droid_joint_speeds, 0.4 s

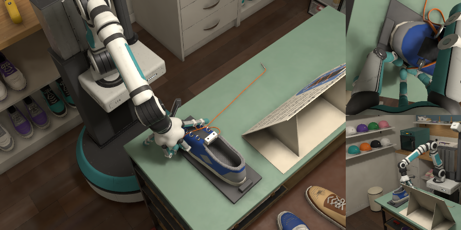R joints 14 11 103 18 68 9, 551 -44 32, 6 29 -96, 87 -49 -9, 14, tips 0 -15 132, 113 -36 129, 7 13 133, -9 13 133, -113 -36 129. Torso joints 454. Base. Camera 1087 -420 1114, -48 33 -81, 66 75 -8

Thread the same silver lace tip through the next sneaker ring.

[0.00, 0.00, 0.00, 0.00, 0.00, 0.00, 0.96, 0.000, 0.010, 0.000, 0.000, 0.000, 0.000, -0.006, -0.011, 0.000, 0.006, -0.010, 0.001, 0.000, 0.000, 0.000, 0.000, 0.000, 0.000, 0.000]
